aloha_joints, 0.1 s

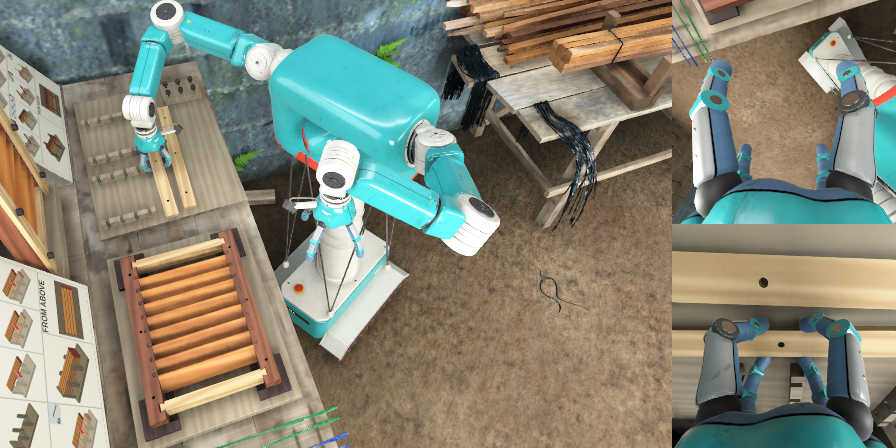R joints 34 94 -47 115 88 -73 17, 358 -465 24, -1 0 -100, 96 26 -1, 49, tips 0 -30 123, 31 0 122, 0 32 122, -32 0 122. L joints 101 64 -56 99 -66 113 -25, 414 236 343, 0 0 -100, 0 -100 0, 126, tips 0 73 123, 73 0 123, 0 -73 123, -73 0 123. Torso joints 385. Base. Camera 943 583 1253, -49 -32 -81, -61 79 6
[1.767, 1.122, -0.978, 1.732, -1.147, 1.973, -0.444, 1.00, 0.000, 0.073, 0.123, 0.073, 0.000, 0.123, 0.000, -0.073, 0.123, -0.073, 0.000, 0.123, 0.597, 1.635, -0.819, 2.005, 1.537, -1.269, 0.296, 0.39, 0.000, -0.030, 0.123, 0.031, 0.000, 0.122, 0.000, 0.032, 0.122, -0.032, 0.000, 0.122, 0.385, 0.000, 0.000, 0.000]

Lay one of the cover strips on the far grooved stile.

[1.766, 1.123, -0.978, 1.733, -1.146, 1.973, -0.444, 1.00, 0.000, 0.073, 0.123, 0.073, 0.000, 0.123, 0.000, -0.073, 0.123, -0.073, 0.000, 0.123, 0.608, 1.648, -0.809, 2.010, 1.558, -1.283, 0.292, 0.27, 0.000, -0.020, 0.119, 0.016, 0.000, 0.118, 0.000, 0.017, 0.118, -0.017, 0.000, 0.118, 0.384, 0.000, 0.000, 0.000]
